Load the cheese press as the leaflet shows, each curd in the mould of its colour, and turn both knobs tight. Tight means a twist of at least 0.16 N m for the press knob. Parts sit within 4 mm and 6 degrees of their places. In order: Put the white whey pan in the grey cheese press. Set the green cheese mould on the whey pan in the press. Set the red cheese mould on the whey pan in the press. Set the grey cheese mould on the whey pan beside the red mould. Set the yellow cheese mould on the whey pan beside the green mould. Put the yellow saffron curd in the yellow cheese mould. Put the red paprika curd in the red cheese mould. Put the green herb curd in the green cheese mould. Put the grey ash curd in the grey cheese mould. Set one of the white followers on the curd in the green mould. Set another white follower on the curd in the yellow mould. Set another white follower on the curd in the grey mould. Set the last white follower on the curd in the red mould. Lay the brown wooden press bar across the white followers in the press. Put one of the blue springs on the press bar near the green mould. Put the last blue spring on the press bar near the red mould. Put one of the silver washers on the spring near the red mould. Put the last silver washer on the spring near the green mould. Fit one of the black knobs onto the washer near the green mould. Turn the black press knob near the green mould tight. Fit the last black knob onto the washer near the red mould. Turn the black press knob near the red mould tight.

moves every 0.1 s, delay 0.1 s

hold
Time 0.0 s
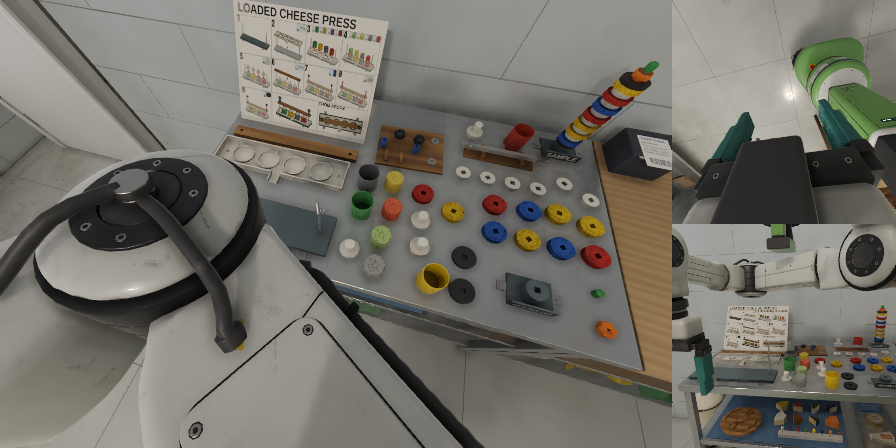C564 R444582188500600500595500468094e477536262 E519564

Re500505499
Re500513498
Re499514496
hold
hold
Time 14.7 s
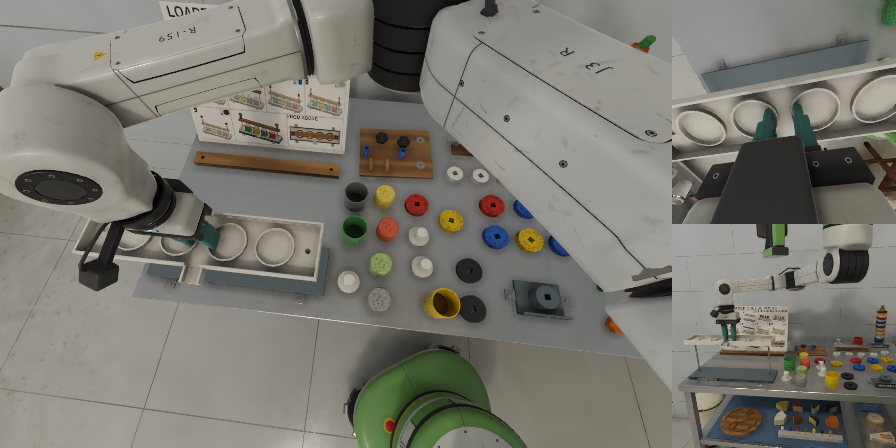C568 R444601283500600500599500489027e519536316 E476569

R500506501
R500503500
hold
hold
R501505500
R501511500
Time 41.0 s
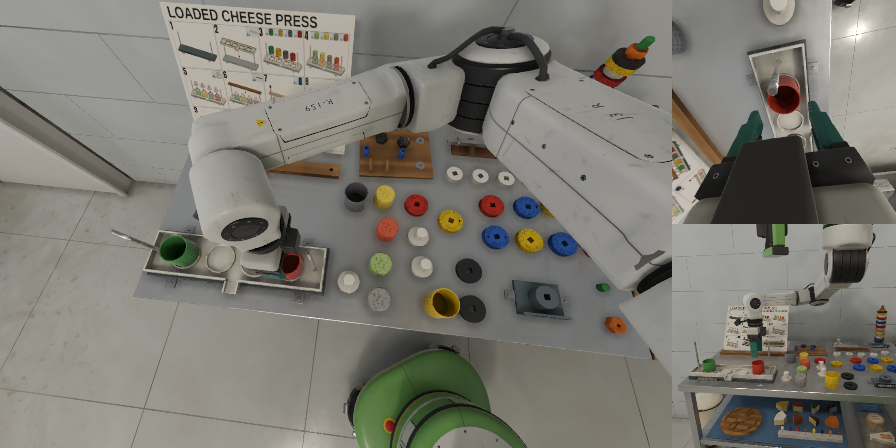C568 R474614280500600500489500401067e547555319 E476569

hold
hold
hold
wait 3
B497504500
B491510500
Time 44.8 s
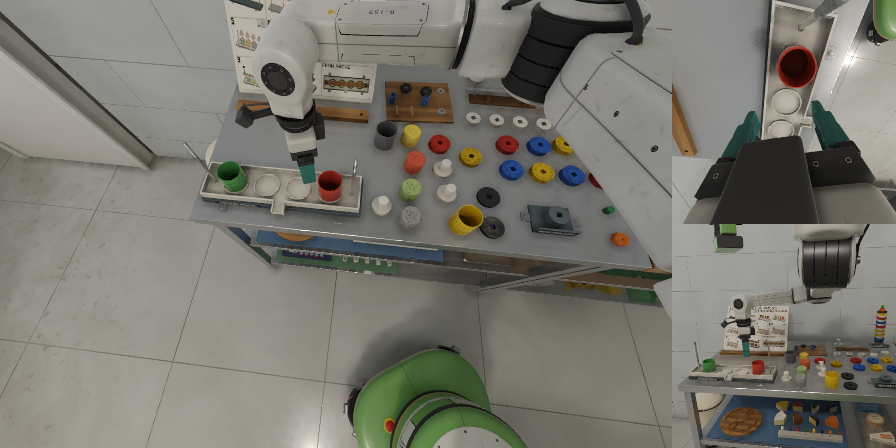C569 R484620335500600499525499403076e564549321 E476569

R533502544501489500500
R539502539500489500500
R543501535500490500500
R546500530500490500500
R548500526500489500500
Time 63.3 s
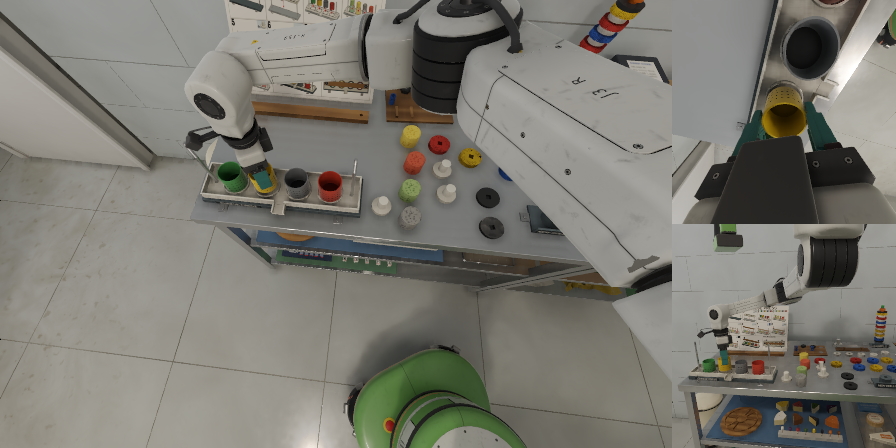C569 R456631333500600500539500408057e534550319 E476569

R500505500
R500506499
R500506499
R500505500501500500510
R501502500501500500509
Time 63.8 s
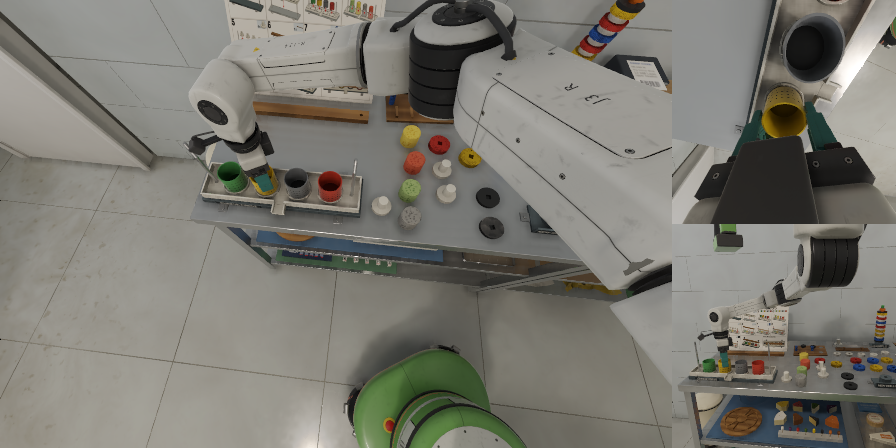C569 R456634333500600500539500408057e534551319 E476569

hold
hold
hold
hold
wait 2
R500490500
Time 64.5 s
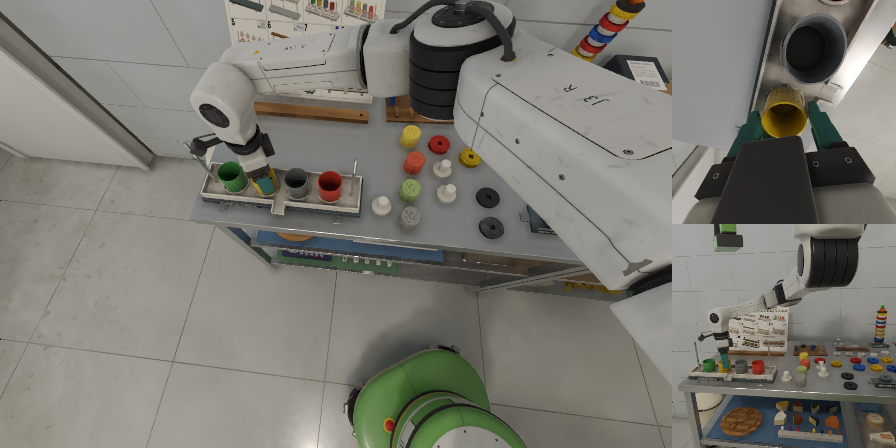C569 R456635333500600500539500408066e534551319 E476569

R502480501500499500500
R512474505500495500500
R526475510500491500500
R540481516499487500500
R549488520499484500500
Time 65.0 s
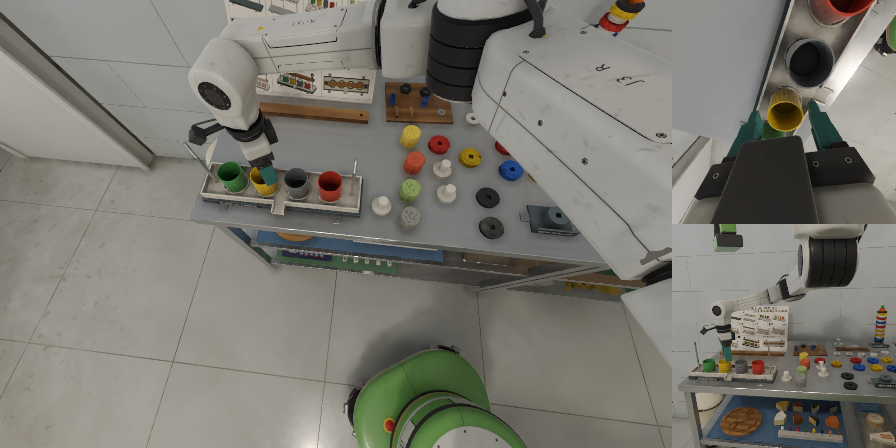C569 R461626335500600501545501411066e540546321 E476569

R554495522500483500500
R554498522500484500500
R554499522500484499500
R554500522500484499500
R555500522500483500500
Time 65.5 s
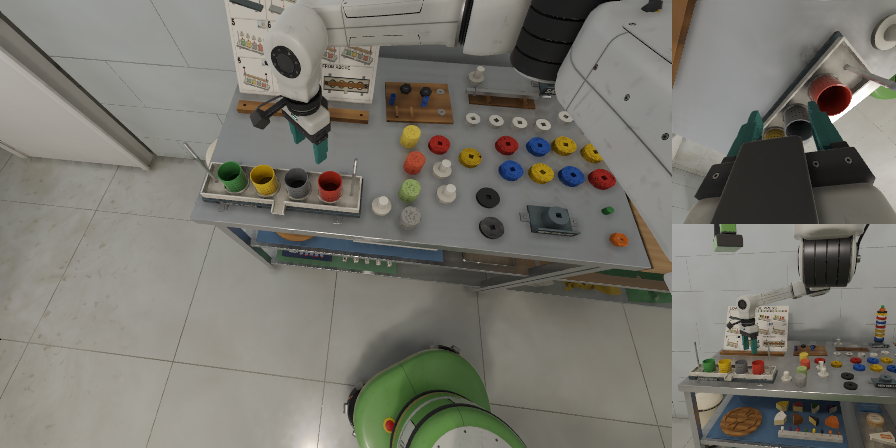C569 R488622346500600500569500428066e565542323 E476569

R555500523499483500500
R554499523500483500500e540499490
R554500522500483500500e537500489
R554500522500483500500e533499489
R554500522500483499500e529498489
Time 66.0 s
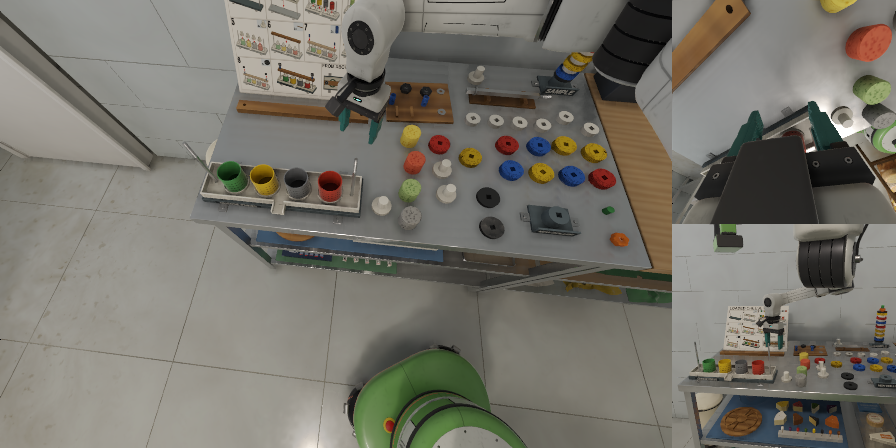C569 R517622358499600500588501452066e586541318 E476569

R553501522500484499500
R552503521500484500500
R550509520500485500500
R545516518500486500500
R531519512500490500500
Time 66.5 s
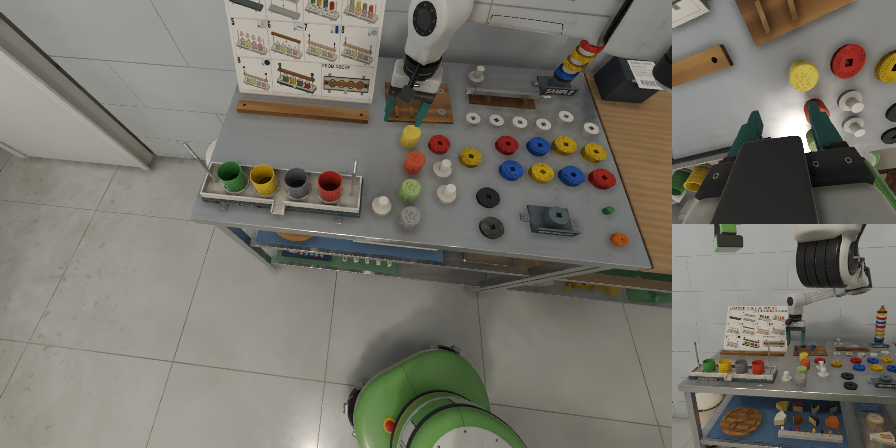C569 R544624369500600500598500479066e600541312 E476569

R516518507500495500500
R505512502
R501505501
R501500500501500499500
hold
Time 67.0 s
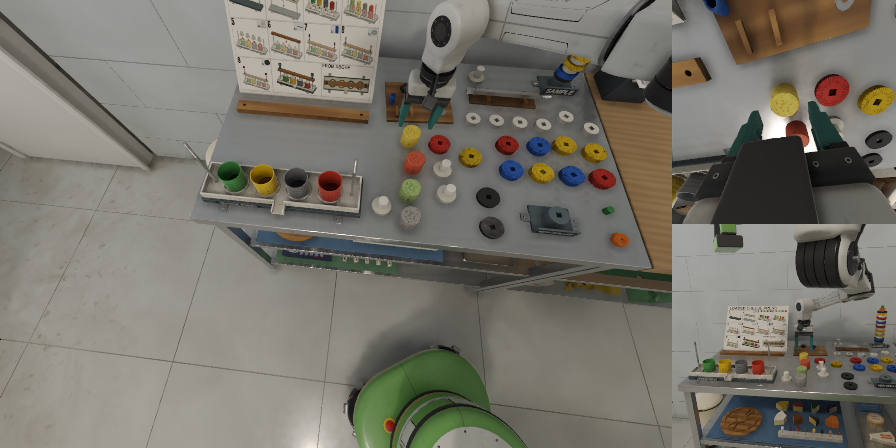C569 R553631372499600499599501488066e601545311 E476569

R500499500
R500503500
R500510500
R500516499
R500518500
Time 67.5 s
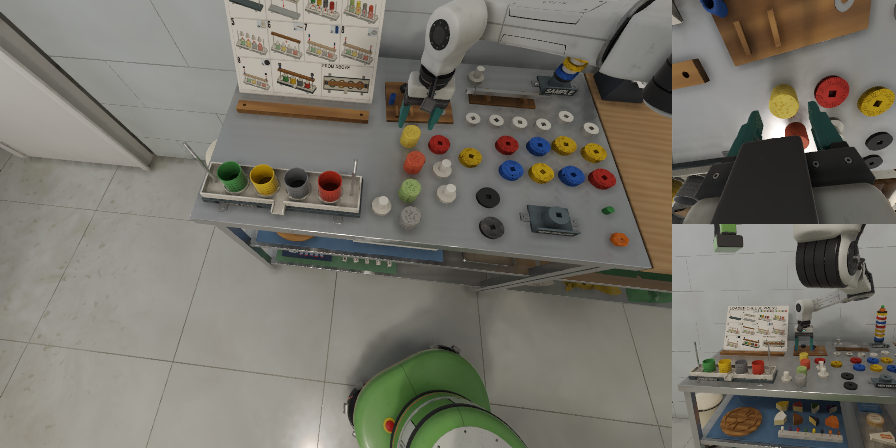C569 R553633373500600500599500489066e600546311 E476569

R499514500500500500479
R500508500
hold
R500501500
hold
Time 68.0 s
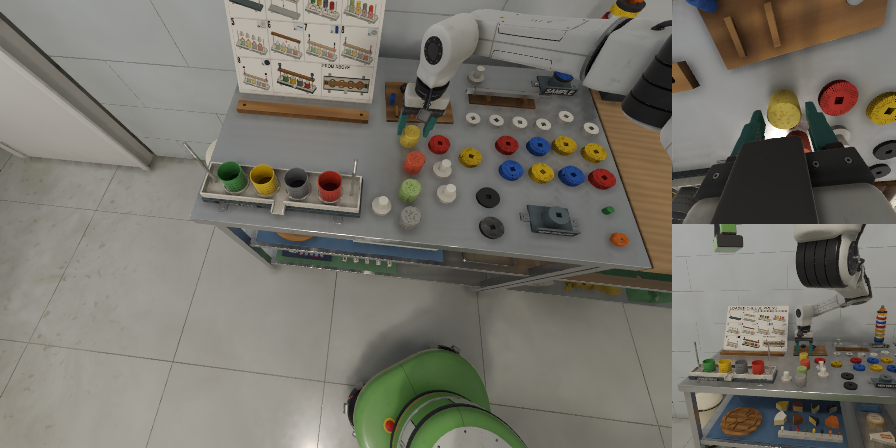C569 R553639372500600500599500488055e599550311 E476569

hold
hold
R499500499500500500496
hold
R500500500
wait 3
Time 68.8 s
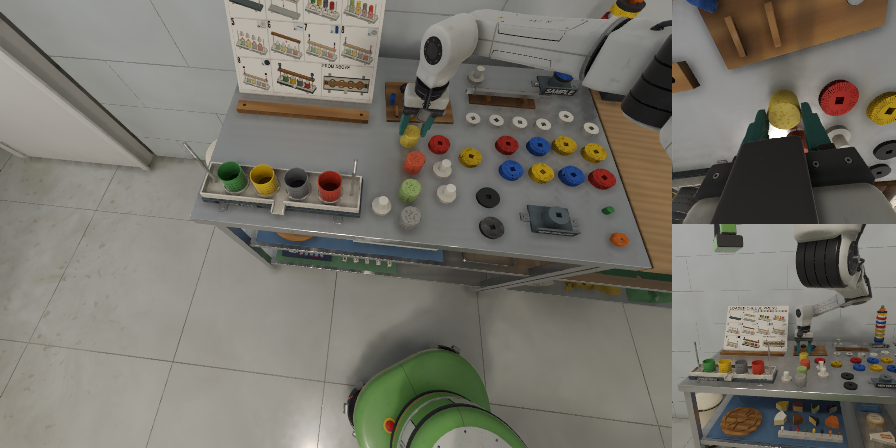C569 R553639373500600500599500488047e599550311 E476569

R500491500
R498481499
R488470495
R476467490
R462472484
R453480480
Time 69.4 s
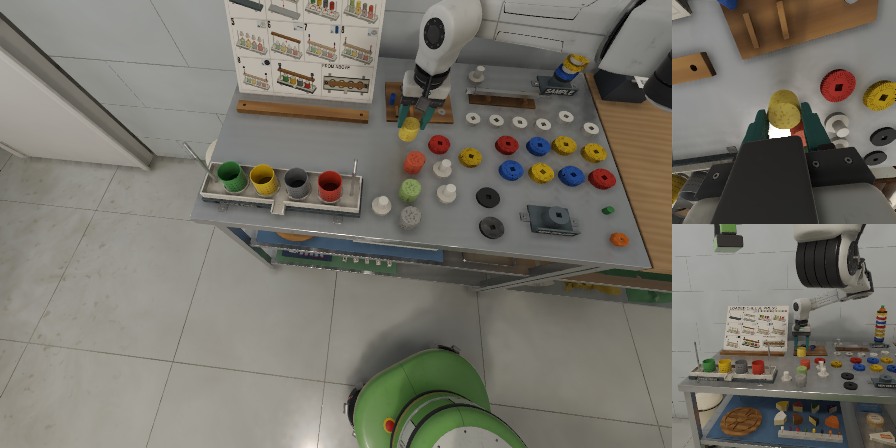C569 R548629371500600500599500488047e600543312 E476569

R448486479
R448489478e476499511
R447492478e473501511
R447493478
R447492478
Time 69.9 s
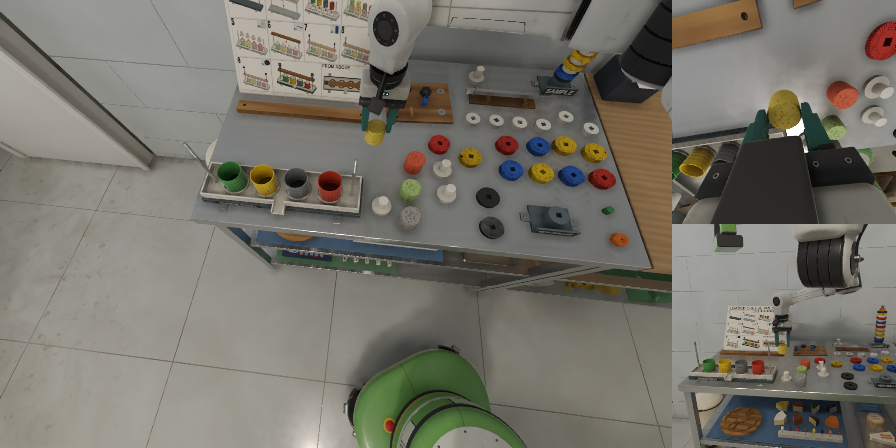C569 R522622360500600500599500488047e589540318 E476569

R447491478
R447492478
R447492478500500501500
R447492478
R447492478
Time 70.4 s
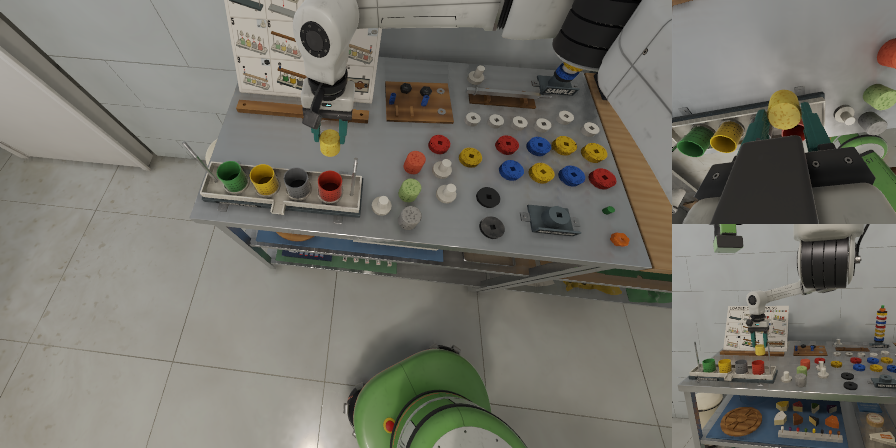C569 R494618349500600500599500488047e570538323 E476569

R447493478
R448493478
R449496479
R453501481
R465507485
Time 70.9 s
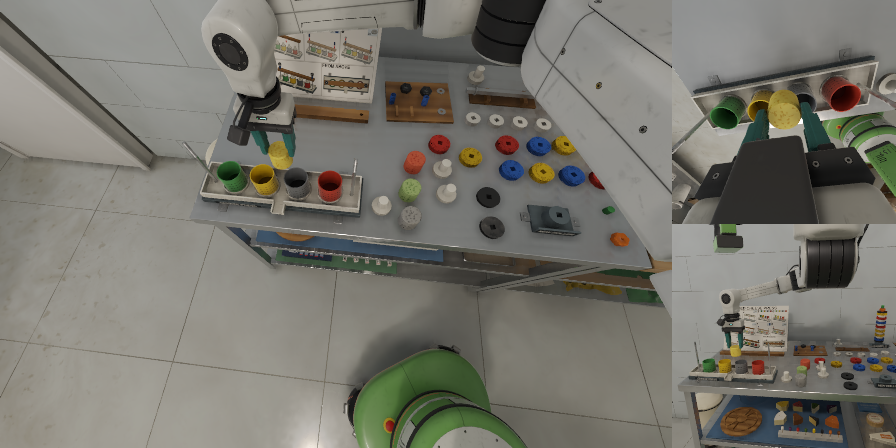C569 R467614337500600500599500488047e546538324 E476569

R479510491
R491507497
hold
hold
hold
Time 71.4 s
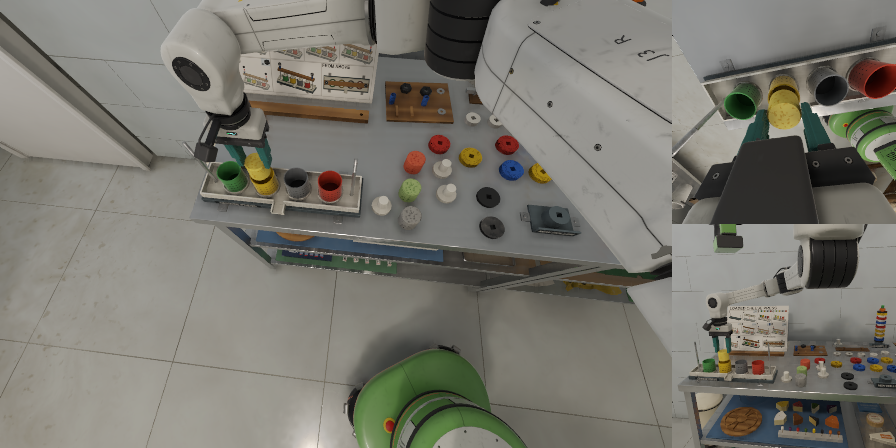C569 R456618333500600500599500488047e536540322 E476569

R500504499
R500509499
R500512500
R500511500
R500511500
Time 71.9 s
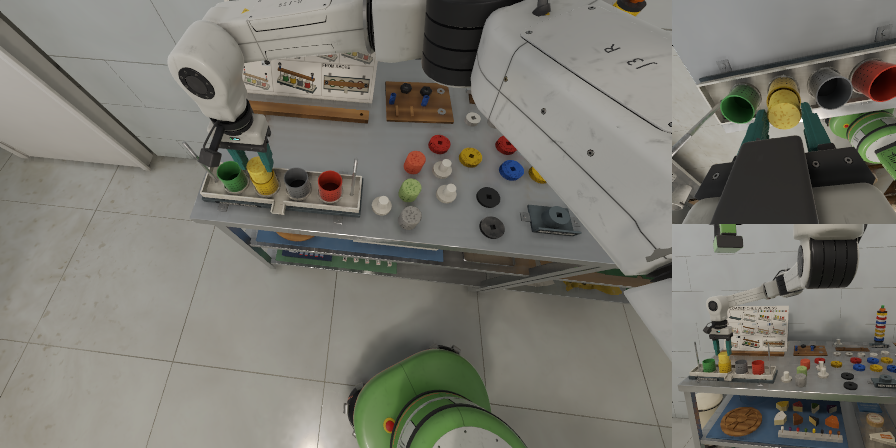C569 R456622333500600500599500488047e535542321 E476569

R500511500
R500511500
R500510499
R500509500
R501509500500500500510
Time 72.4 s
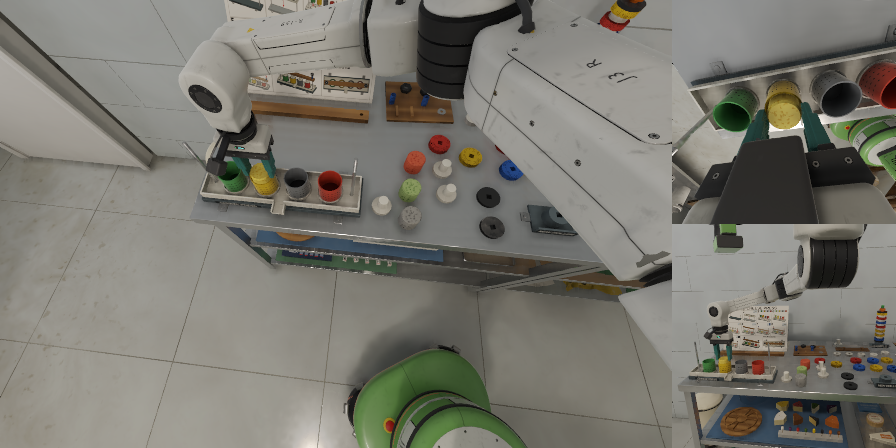C569 R456627333500600500599500489047e534545320 E476569

R501506500500500500505
hold
hold
hold
hold
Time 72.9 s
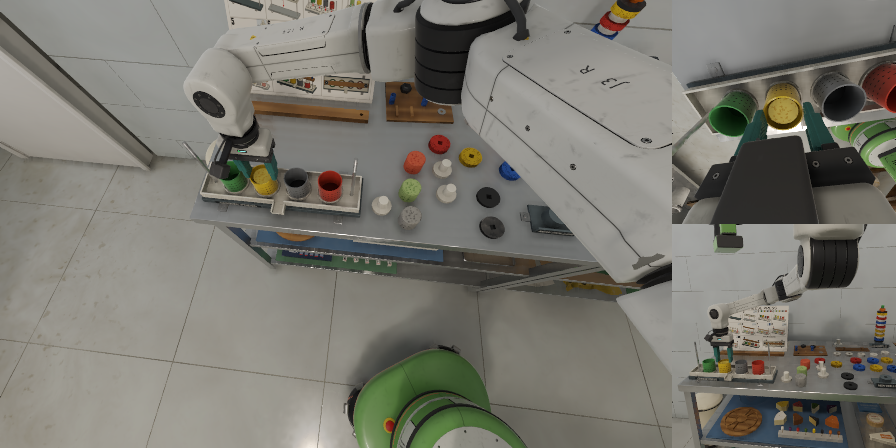C569 R456630333500600500599500489052e534547320 E476569

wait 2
R500493500
R503487500500500500514
R515485503500499500500
R529488505500498500500
R542492508500497500500e542497507
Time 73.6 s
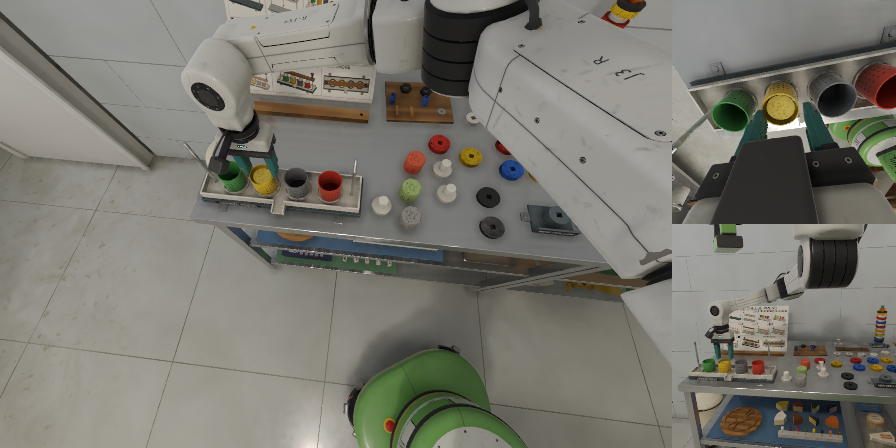C569 R458626333500600500599500489055e537544321 E476569

R550495509500496500500
R554498509500495500500
R554499510500496499500
R553500509499496499500
R553500510499496500500
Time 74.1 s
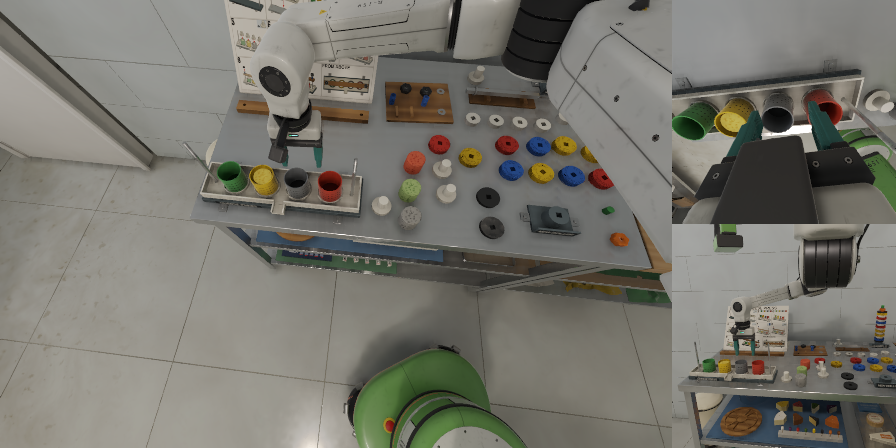C569 R484624338500600501600500496066e562542323 E476569

R554500510500496500500
R554500510500496500500
R554500509500496499500
R554500509500496499500
R553499510500496500500
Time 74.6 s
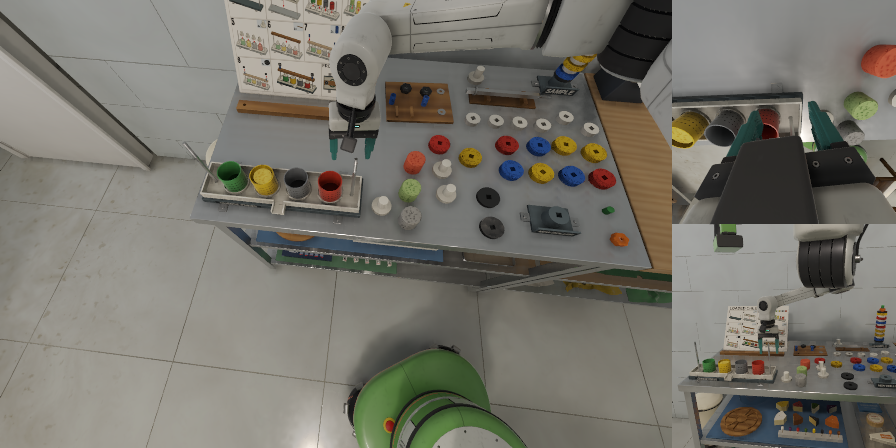C569 R512624343500600500600500503066e587539319 E476569

R553500510500496500500
R553502509500496500500e537500480
R552503509500496500500e535500479
R549508509500496500500e528504481
R544512508500496499500
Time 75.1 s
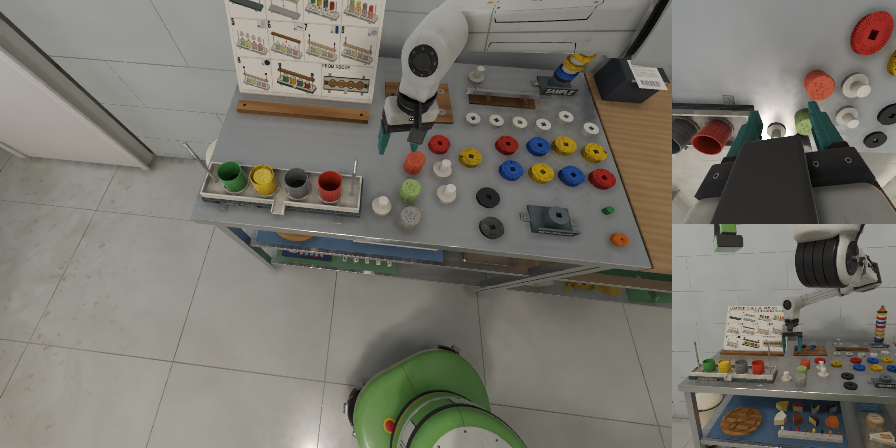C569 R539624348499600500599501511066e607538309 E476569

R531516505
R517515503
R505510501
R502503500500500500500
R500500500
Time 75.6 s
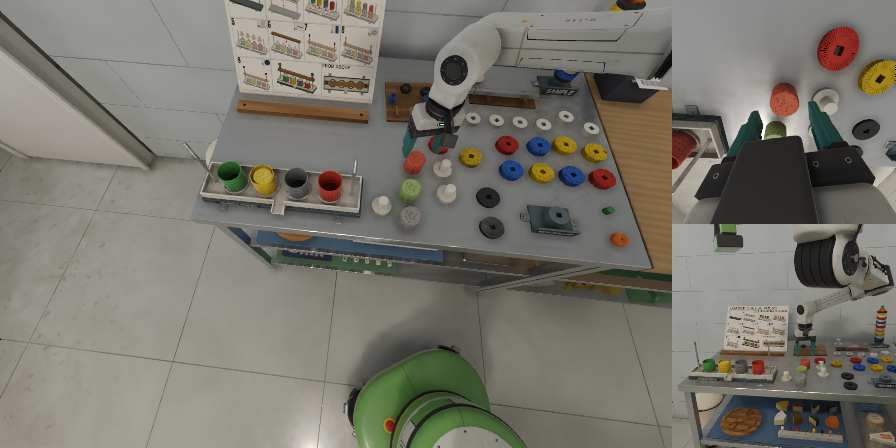C569 R553631350500600500599500514066e613541303 E476569

hold
hold
hold
R500507499
R500514500
R500518500
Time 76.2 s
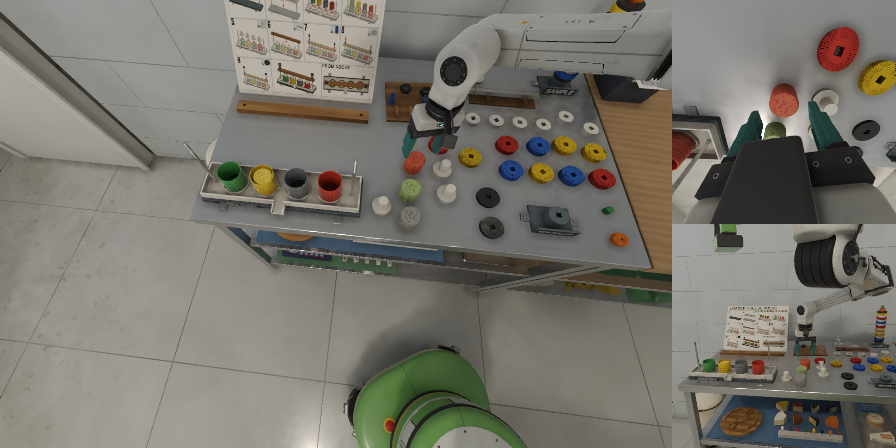C569 R553633350500600500599500515066e613542303 E476569

R500516500500500500478
R500511500
R500506500
R500502500
hold
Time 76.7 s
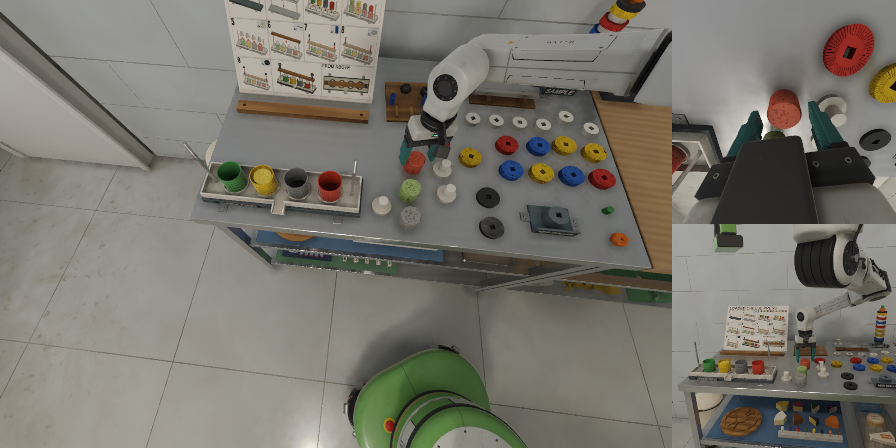C569 R553639350500600500599500514063e612545304 E476569

hold
hold
hold
hold
R500491500
R498481500500499500500
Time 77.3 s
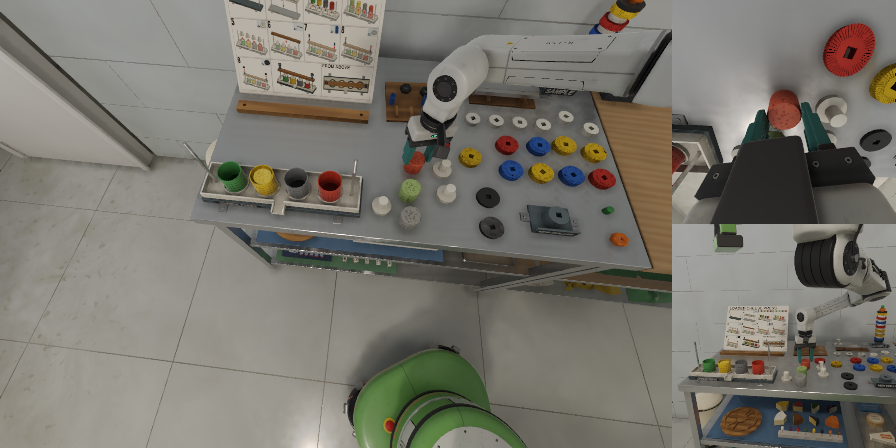C569 R553639350500600500599500515048e612546304 E476569

R489469501500496500500
R478464501500493500500
R466469502500491500500
R462479503500491500500
R469489503500493500500
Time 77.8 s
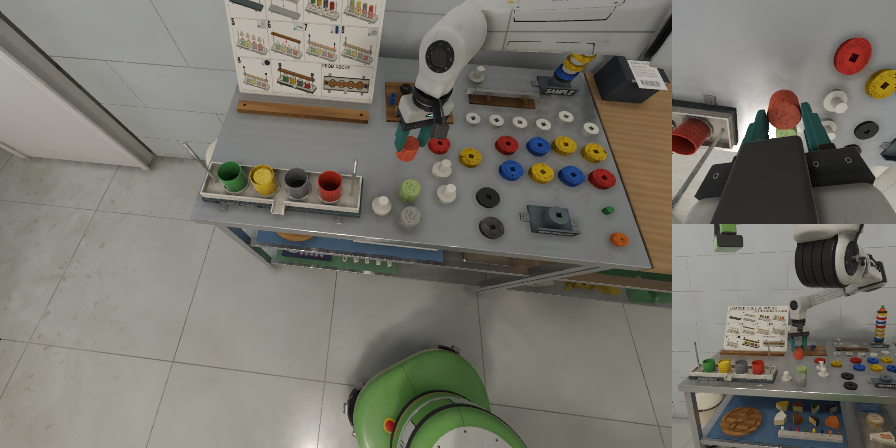C569 R543625351500600500597500525048e609537307 E476569

R481494501500495500500
R482496500500495500500
R475494499500494500500
R462492495500492500500
R454489489500489500500e470501514
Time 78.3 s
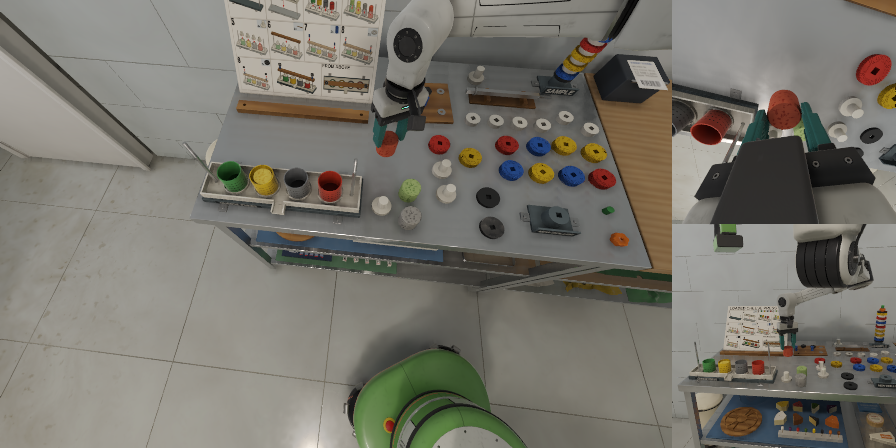C569 R527621351500600500593500537048e596535315 E476569

R452489480500488500500e470499513
R458489475500489501500
R471492478500491501500
R482495484500494500500
R487496487500496500500
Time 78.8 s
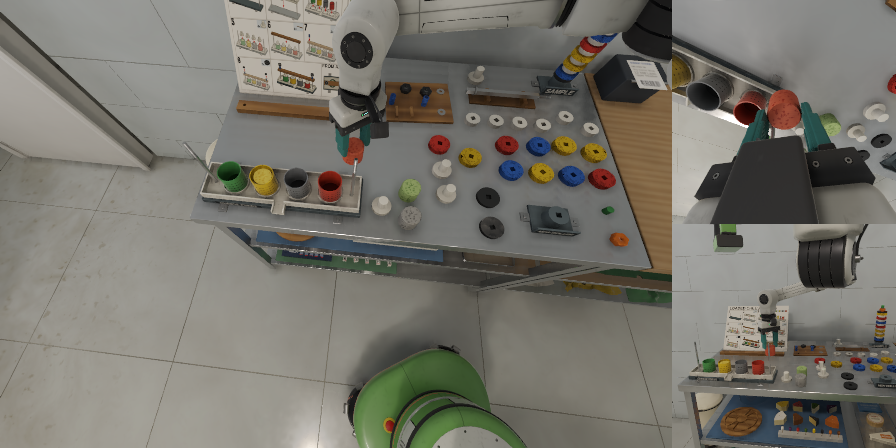C569 R509617342500600500585500552048e586534319 E476569

R487496485500496500500
R480497478500494500500
R474499471500492500500
R477505475500493500500
R486509484
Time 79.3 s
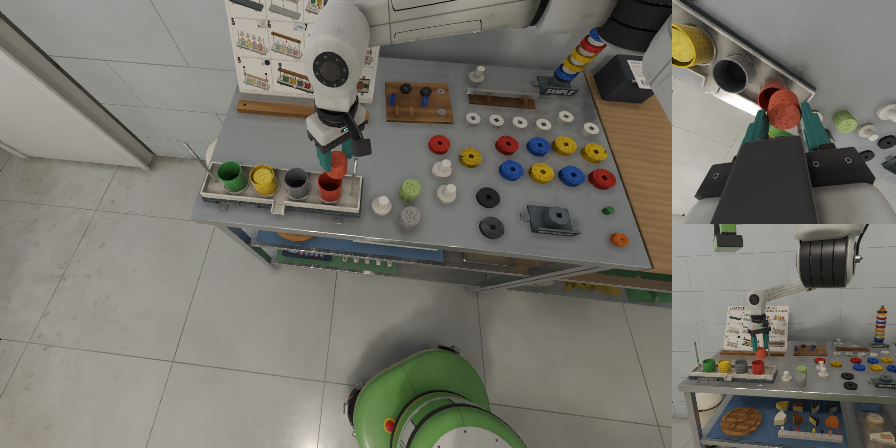C569 R499616331500600501579500561048e579533322 E476569

R494508493499499500500
hold
hold
hold
R500505500
R500511500
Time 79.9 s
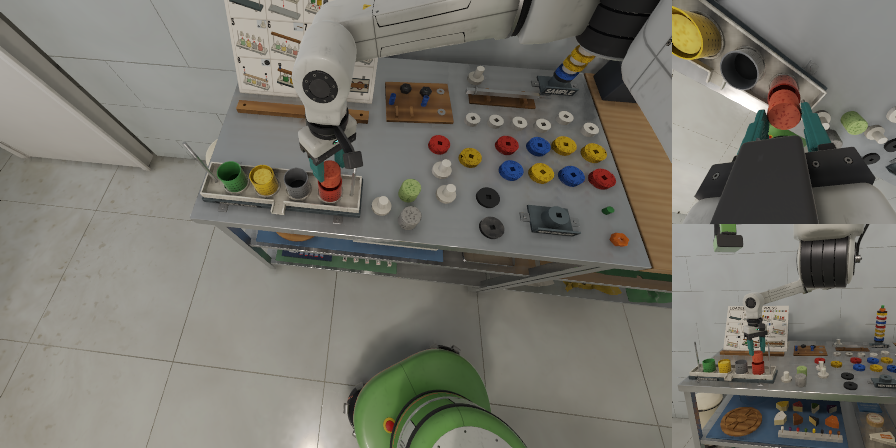C569 R497618328500600500578500562048e575535322 E476569

R500514500
R500513500
R500514500
R500514500
R500513500
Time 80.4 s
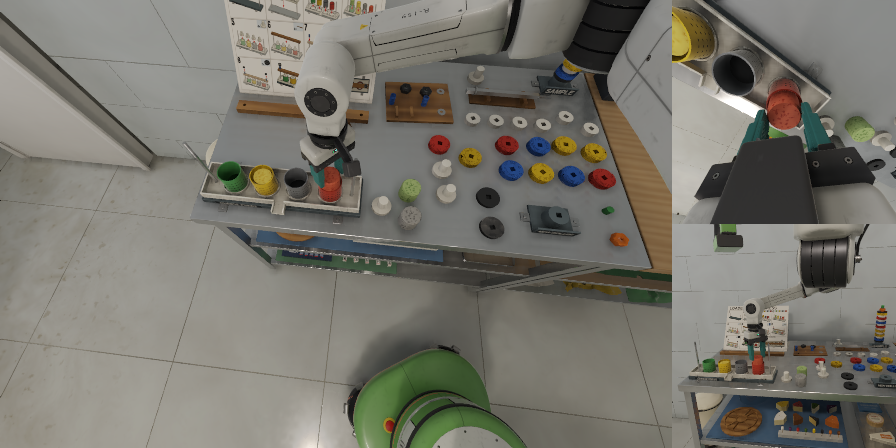C569 R497625328500600500578500562048e574539322 E476569

R500511500500500500510
R500507499500500500505
hold
hold
hold
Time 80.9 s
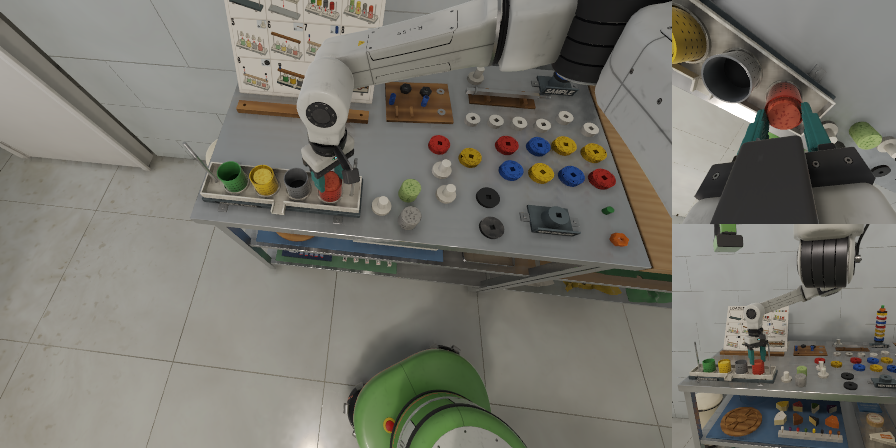C569 R497630328500600500578500562052e573542322 E476569

hold
hold
hold
R501492500
R505484498500501500514
R519481493500506500500e524491496
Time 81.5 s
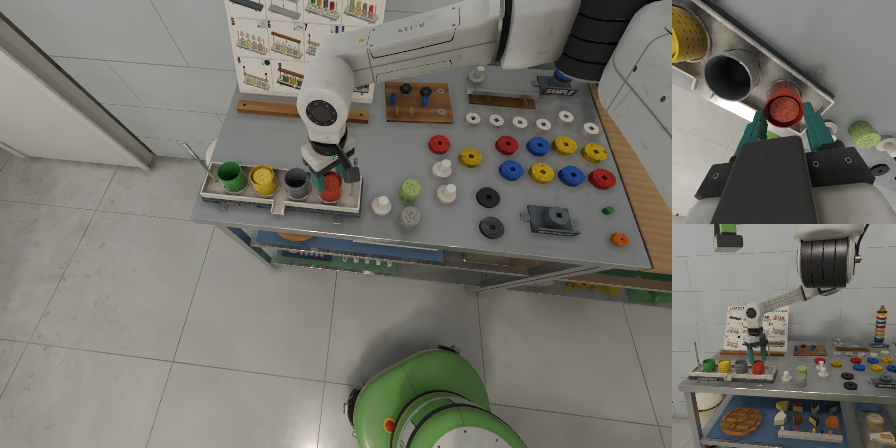C569 R497628328500600500578500562053e574541322 E476569

R535484488500510500500e537490492
R543490486500512500500e544491488
R500499499500500500500
R501498501502500502491 B499500499
R502498502501501500500
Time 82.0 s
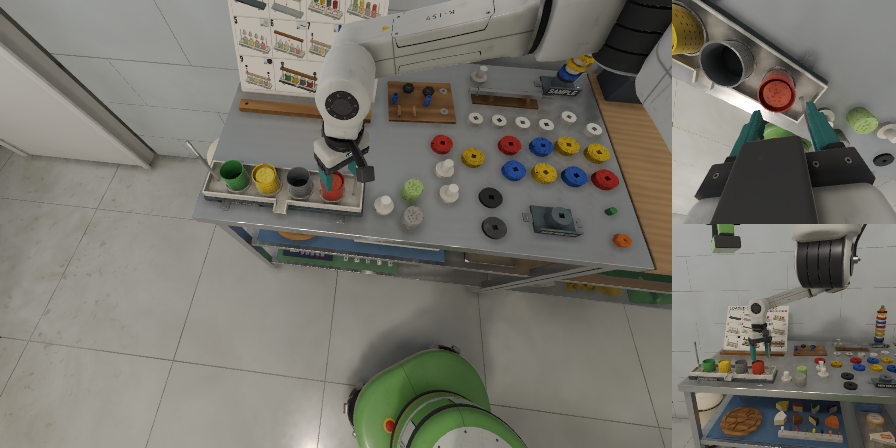C569 R502624326498600499582502557062e582538320 E476569

hold
hold
hold
R497499498500500501515
R496491498500500500500
